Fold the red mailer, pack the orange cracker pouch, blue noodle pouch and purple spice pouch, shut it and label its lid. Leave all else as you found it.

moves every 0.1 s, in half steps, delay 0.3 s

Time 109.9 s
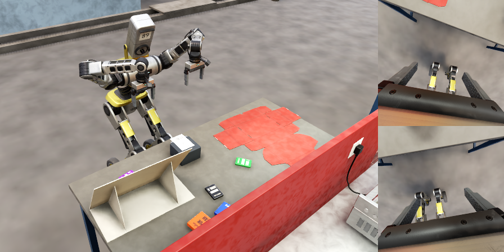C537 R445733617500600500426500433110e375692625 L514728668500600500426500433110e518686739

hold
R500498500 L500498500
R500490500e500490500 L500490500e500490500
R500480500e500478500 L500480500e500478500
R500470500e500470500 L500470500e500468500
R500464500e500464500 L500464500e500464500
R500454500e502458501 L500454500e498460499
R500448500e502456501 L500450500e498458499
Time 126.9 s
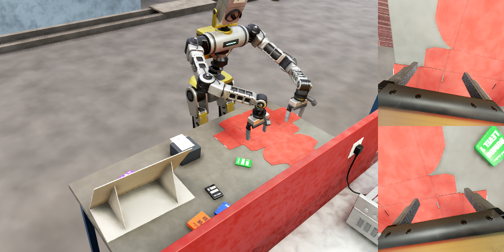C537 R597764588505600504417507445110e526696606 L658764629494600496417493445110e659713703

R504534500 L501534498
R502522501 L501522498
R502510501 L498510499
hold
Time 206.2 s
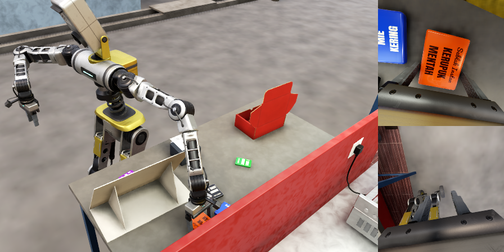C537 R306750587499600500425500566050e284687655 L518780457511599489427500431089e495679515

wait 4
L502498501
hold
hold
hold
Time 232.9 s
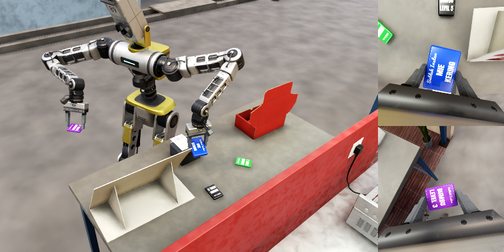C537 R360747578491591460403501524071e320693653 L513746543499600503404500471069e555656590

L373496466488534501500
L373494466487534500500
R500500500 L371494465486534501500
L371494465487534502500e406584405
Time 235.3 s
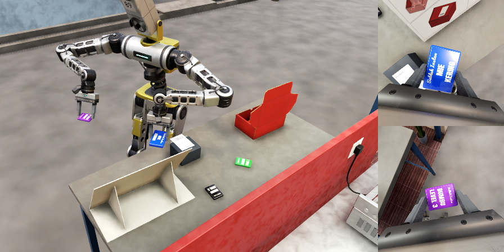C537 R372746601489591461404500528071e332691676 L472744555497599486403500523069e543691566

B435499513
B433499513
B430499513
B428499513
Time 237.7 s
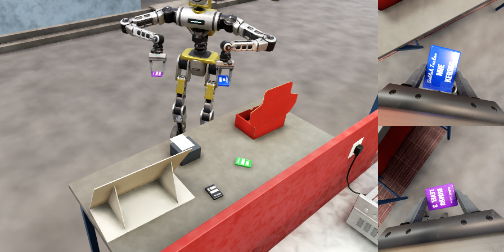C537 R456746728497591459400500507071e401691794 L563744705500599486400500502069e631691732

hold
hold
hold
hold
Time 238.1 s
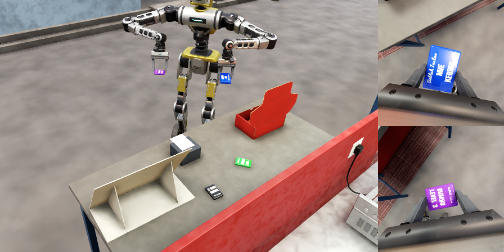C537 R459746734498591459400500506071e404691801 L566744711500599486400500501069e635691741

hold
hold
hold
B501500501
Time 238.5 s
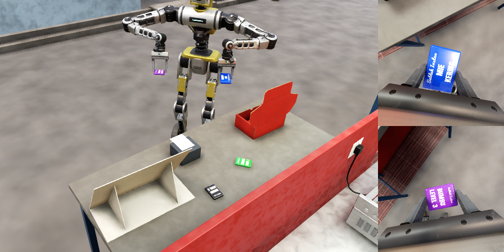C537 R459746734498591459400500506071e404691801 L566744711500599486400500501069e635691741

B505500507
B513500516
B522501527
L501502498 B530501537
R502500496 B537501547
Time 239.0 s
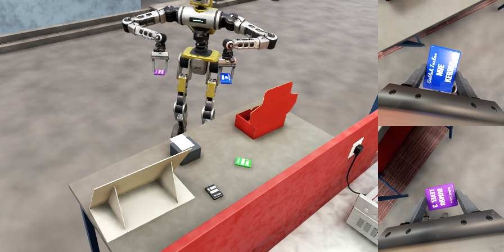C537 R460746733498591459400500505071e404691799 L567744711500599486400500500069e635691741

B544502555
B549503562
B554504568
L503500499 B558504573
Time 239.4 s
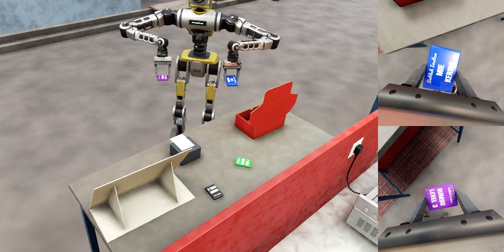C537 R467746710503591459400500493071e403691774 L576744703502599486401500488069e640691741

B561504577
B562504580
B563505580
R502500501 B562505579
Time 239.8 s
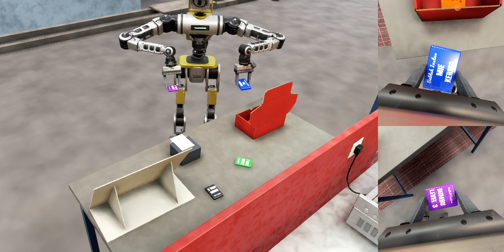C537 R486746676512591461404500472071e410691727 L595744691505599487406500467069e648691742

B561505577
B558504574
B555503570
B550503564
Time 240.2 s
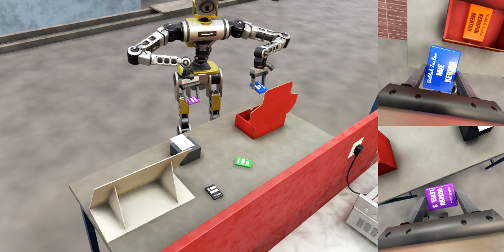C537 R516746643521591465413500450071e430691674 L617744683508599488416500445069e657691746

B544503556
B538502548
B531501539
L497498501 B523500529
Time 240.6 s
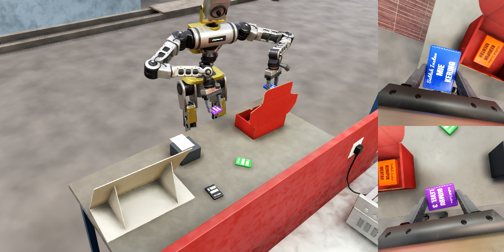C537 R547746621527591470425500433071e457691632 L638744681510599490429500430069e664691751

R497498501 B515500519
L497498501 B507500509
R497498501 L498498499
R497500501
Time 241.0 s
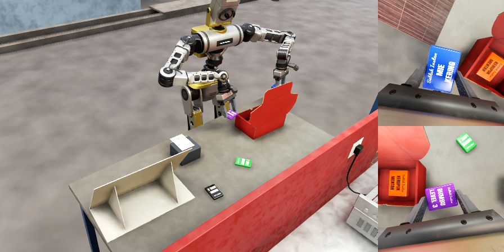C537 R565746612530591473433500426071e477691611 L649744682511599491437500422069e668691754

hold
hold
hold
L500500500
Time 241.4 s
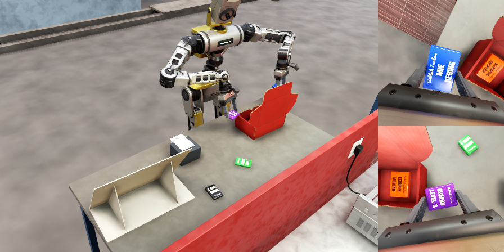C537 R566746611531591473434500425071e479691609 L649744682511599491438500422069e668691754

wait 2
L465506459497508496500
L429514417496516495500
L414516398495520493500
L414514398492520494500
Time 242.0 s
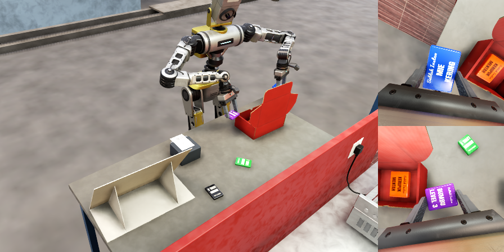C537 R566746611531591473434500425071e479691609 L649744682511599491438500422069e668691754

L415514400492520494500e467530374
L415516400494520494500
L415516400491520495500
L423518407491518495500
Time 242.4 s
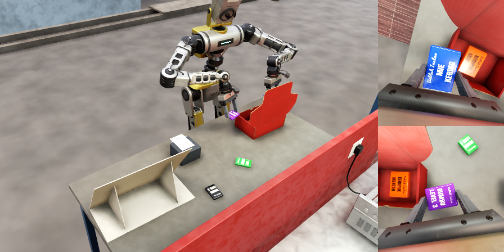C537 R566746611530591473434500425071e479691609 L631747659514598485427500432069e666702729

L447534429495512497500
L473554454496508500500
L494570474
L507576483
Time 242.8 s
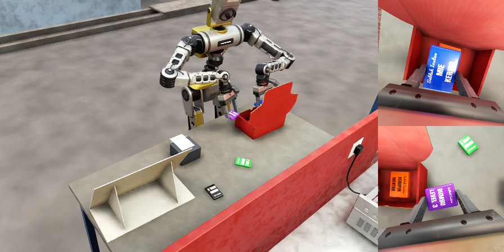C537 R566746611531591473434500425071e479691609 L615751641516597479419501441069e656707705

L509566491500500500500e493518505
L506550497
L503536499
L499532502
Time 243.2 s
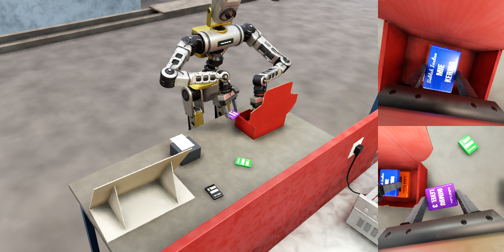C537 R566746611531591473434500425071e479691609 L613766633515596477417500444069e650712701

L500518500
hold
hold
hold
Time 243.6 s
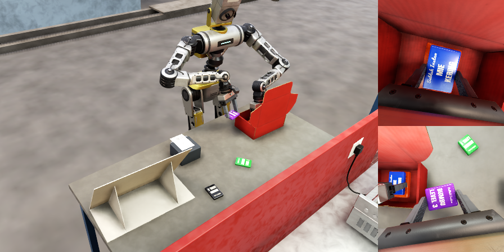C537 R566746611531591473434500425071e479691609 L613774633515596477417500444069e649715702

hold
L500500500500500500516
hold
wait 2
L499488502502500501511
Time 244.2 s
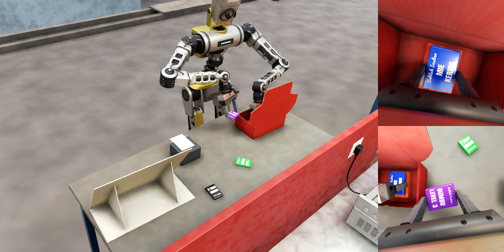C537 R566746611531591473434500425071e479691609 L613774633515596477417500444085e649715702

L498470504504500502500
L497444505509500505500
L495418509513500509500
R525502513500504500500 L508410515510510507500
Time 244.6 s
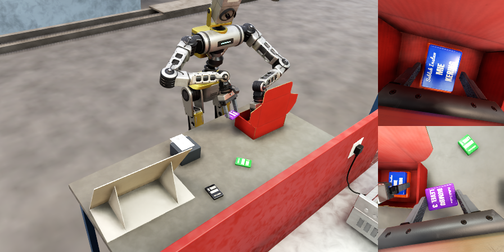C537 R566746611531591473434500425071e479691609 L613772633515596478417500444096e649715702

R572506536500512500500 L534426525498526499500
R608508553500516500500 L563448540485542494490e563460577
R618508558500518500500 L583466558473554490500e576460629
R614508558500518500500 L589476572466562491486
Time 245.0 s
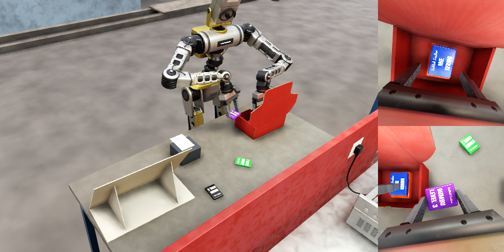C537 R567747612530591473433500426071e482692608 L613758635510598484415500447096e652709701

R611508559498518499500e644518527 L587480576464564495500
R600508551498516499500 L582480564467558498485
R575510538500510500500 L572484543472550501500
R555514525501508498500 L566484526474544502500
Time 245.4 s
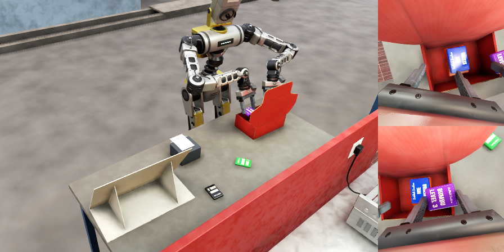C537 R594749626525592469423500437071e513699607 L631748649504592460401499488072e666701726

R543518516501506498500 L564486516476540503493
R528532506 L567486502478538507500
R514546494 L569488485480538508500
R508552489 L570486471479538509500
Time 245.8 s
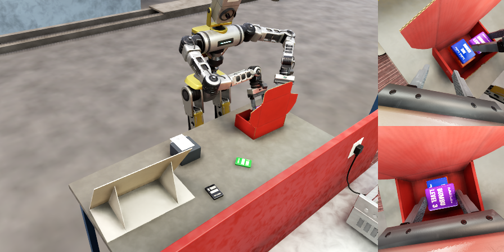C537 R610751633523591466417500444071e534702614 L646745658485581443403499525050e668690757

R505548491e501516507 L569486455479538509500
R503542495e502512505 L565486446481536510500
R502536496 L539492462487522507500
R501530498 L512496486495508502500
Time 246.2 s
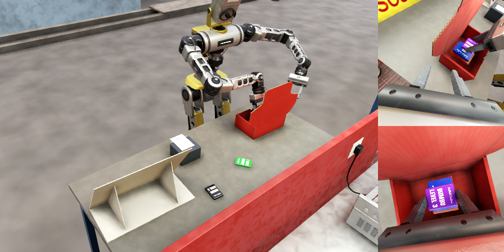C537 R613761632523591467417500444071e537706618 L662742654464570439414499550050e667690759

R499516502
hold
hold
hold
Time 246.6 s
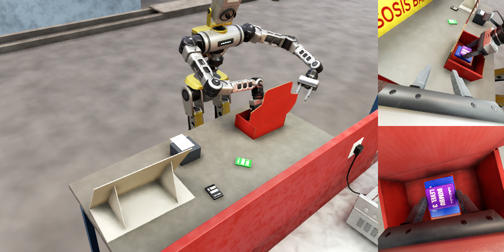C537 R614768632523591467417500444071e537709619 L668740647452564440422500562050e668696747

R500500500500502500516
hold
R500498500
hold
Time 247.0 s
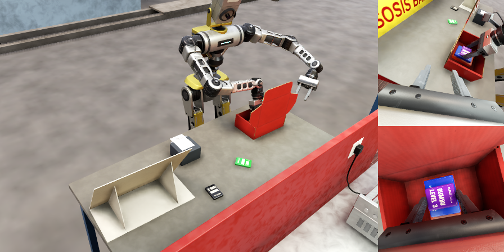C537 R614769632523591467417500444071e537709619 L668740648453564440421500562050e668696747

R500496500500500500509
R498476504506498506500
R494452506515498510500
R485428503520494513500
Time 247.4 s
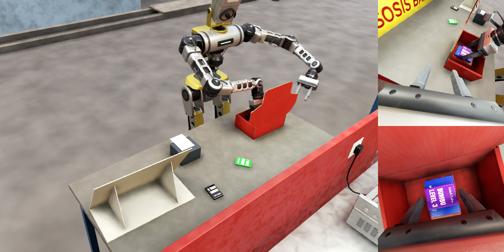C537 R614768632522591466417500445096e537709619 L668740648453564440421500562050e668696747

R469420495517484511494
R440438468499462497500e420460451
R410462443484440483481 L500500500
R394476439479434475500
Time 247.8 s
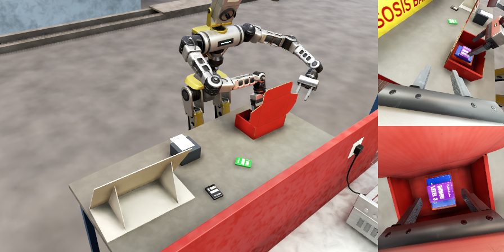C537 R612759633517595475418500443096e537705617 L668740648453564440421500562050e668696747

R394480448481436472484
R410482452487440473500
R424484446491444475500e337458525
R436484441494448474491e367448533
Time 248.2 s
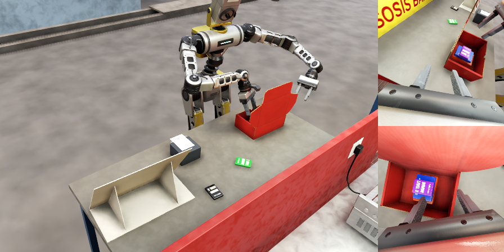C537 R592748622539590479450501413061e510698607 L668740647453564440421500562050e668696747

R459484440496456478500e416452526
R483486439497464480500
R493488440499466481500
R496490435500466482500e495514504
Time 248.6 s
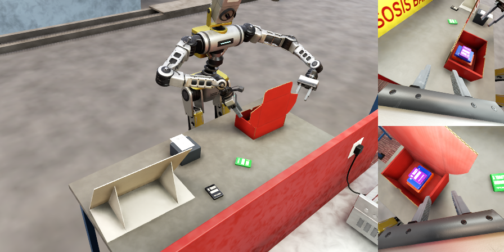C537 R576745610561579494489501401050e474690611 L668740648453564440421500562050e668696747

R512488422500466482500e523538494
R524488420503466481500
R520492450502476488500
R507496483
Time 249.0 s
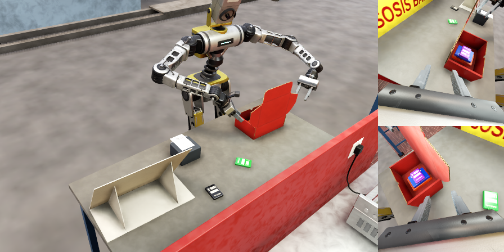C537 R575742596571570510514501401050e469687613 L668740648453564440421500562050e668696747

R500498500498500499500
hold
R504500502 L497500496
R518500512 L482500488
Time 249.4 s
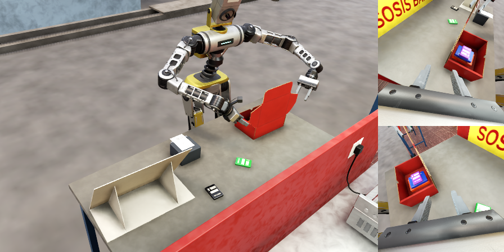C537 R578741587573564522528501404050e476694610 L669740647453564440421500562050e668696747

R534500525 L464500479
R542500531 L456502472
R545500531 L456500472
R545500531 L455498474
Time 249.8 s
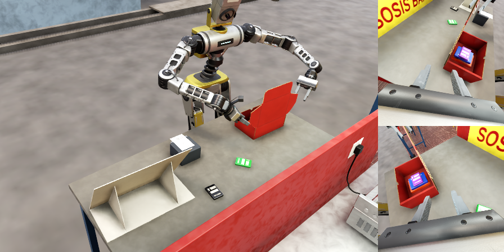C537 R581740589574564521527500404050e477694610 L666740646453564440421500562050e668696747

R540500531500500500475 L459500476500500500475
R524500524 L471500487
R505500516500500500462 L483500502500500500460
R496500512 L491500509500500500475
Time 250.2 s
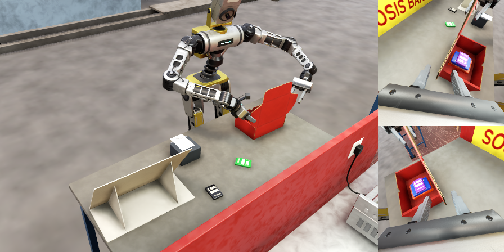C537 R591740596574564521527500404050e482695609 L656740640453564440421500562050e668697744

R494500508 L494500511
R497500505
L499500502
hold
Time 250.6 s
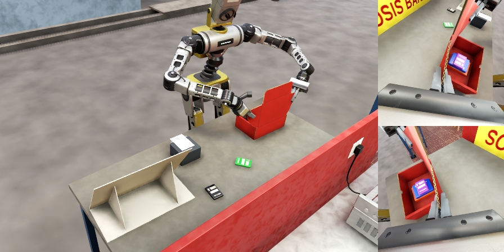C537 R592740599574564521527500404002e483695608 L652740640453564440422500562002e668698744

hold
R499500506500518500500 L495502502500480500500
R499502511500536500500e479470500 L491502504500462500500
R499502515500544500500e484474500 L486502509500456500500
R501502514502542501500e488504505 L486502506502458501500
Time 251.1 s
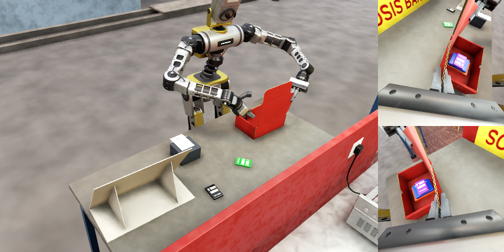C537 R592740600574565520526500403002e483695608 L652740640454564439421500561002e668697744

R501502514502540501500 L486502504502458501500
R501502514502542501500 L485502503504458502500e497506510
R504502514504544502500 L483502502504458502500e492530502
R507502513502546501500 L484504500502456501500e489542494
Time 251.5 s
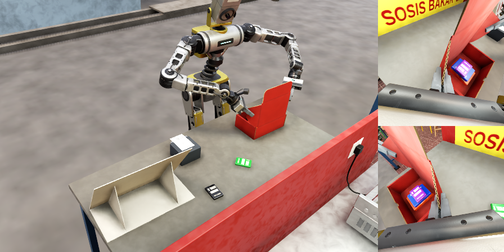C537 R592740603577564495495499400002e479692609 L650740642476564427405501532002e668693752

R509502514501550503500 L483504498502452501500e488550480
R510502515501554503500 L484504496502446501500e487556461
R511502513502556501500 L483504493502444501500
R514502512502558501500 L484504492502444501500
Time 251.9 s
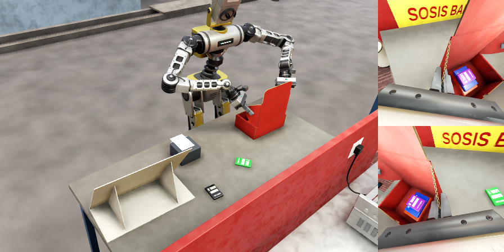C537 R592740605571564470461500408002e481699610 L647740642501564423400501499002e667698754

R514502512502558501500 L484504492502442501500
R511502513502552501525 L485504494502448501525
R502502505500514500500 L493504501502486501500
R489502499502470501530 L505504507502530501539
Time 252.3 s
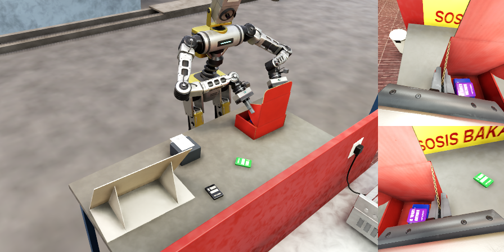C537 R594740608555564446430500429002e497710611 L644740641530564429408500462002e663711743

R479502493501446503500e401458481 L515502515502554501500
R476500494500442500511e394448487 L515500519502558501511
R472502494500444500500 L515500524500556500500
R467500494502446501500 L517500527500554500500
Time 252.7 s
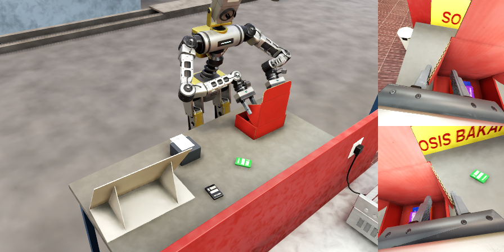C537 R594740609551564443425500433047e503714613 L643741642534564431410501456047e660715738

R461500493502450501500 L522500535499550502500
R452500493501458498500 L526498541499544502500
R449500493501464498500 L527498544500538500500
R451500494500466500500 L527498544500532500500
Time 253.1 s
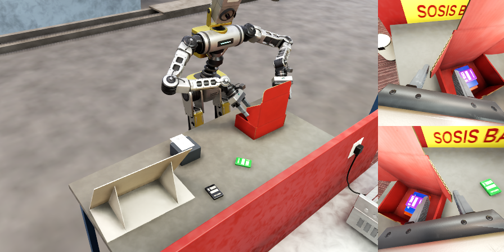C537 R587741607569565468458500409058e481702611 L646741647504565424400501496058e665700756

R465498493500476500500 L520500531499524502500
hold
R498502499500496500500 L499500502
hold
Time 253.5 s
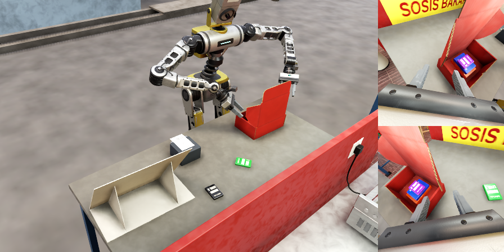C537 R577741606575564487483500401058e466692615 L652740657484565425402500521058e665688767

R500500500500500500500
hold
R500500500500500500496 L500500500500500500496
R501502489500492500500 L510502494501508498500
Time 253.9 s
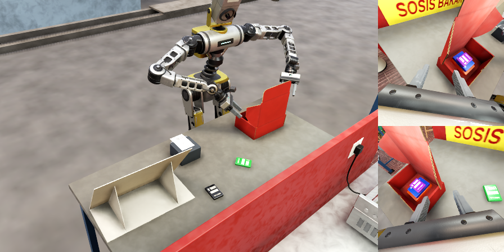C537 R576741605576564490486500401058e464690616 L653740657481564426403500524058e665687768

R502502471499480502500 L527502487501520498500
R504500459499472502500 L538500479500528500496
R504500450500466500495e522510489 L544500478499534502500
R504500446500462500500e531532489 L547500475500540500500e511528440
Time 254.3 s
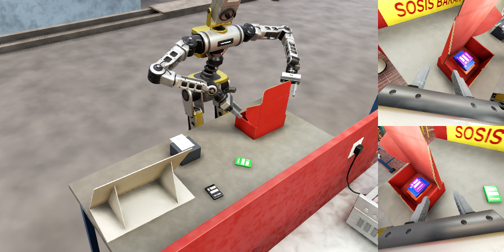C537 R576741604576564493490500400058e464689616 L654741657479565427404500528054e665687767

R514500448501460498495 L543498466498540499495
R532498453501462498500 L533500452498538499500
R547498475500468500500 L505502448500532500500
R553498510498476499500 L470500455500522500500
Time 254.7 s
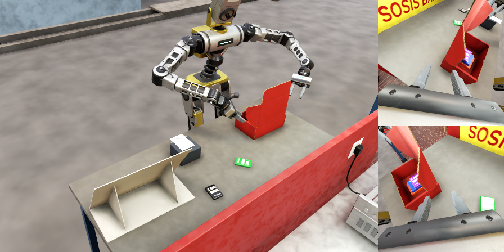C537 R577741593575565512516500401045e469691614 L664740651460565435415500553045e667693758

R551500536498482499500 L449500468501516498500
R545500544500486500500 L442500476501514498500
R538500543500488500508 L445500480500512500508
R532500542500488500500e526498494 L448500486500512500500e500500484
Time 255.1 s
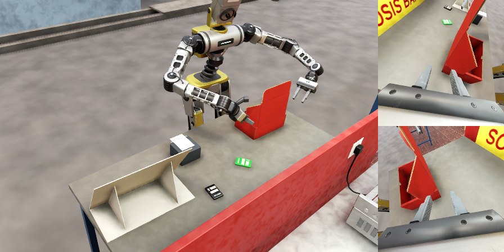C537 R587741591571564529537500407045e483696609 L662741641446564445428500570045e668699741

R531500544500488500500 L448500491500512500500e500498487
R532500542500490500500 L449500489500510500500
R534500538500494500489 L452500484500506500490
R535498532 L455500478
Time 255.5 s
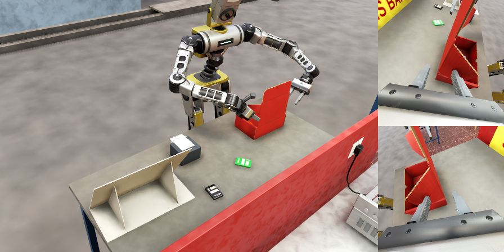C537 R595741600568564536546500411053e490697607 L651740638442565451435500576053e667700736

R533500522500500500477 L468500476499500502474
R527500510 L482500479
R521500500500500500478 L492500480500500500478
R517502493 L499500481
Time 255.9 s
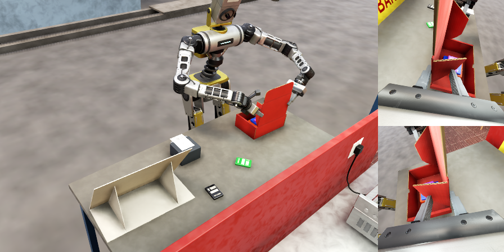C537 R602740607566564538550500413028e496698607 L641740634440565453438500579029e667701732

R516502495 L500502482
L499502486
hold
hold
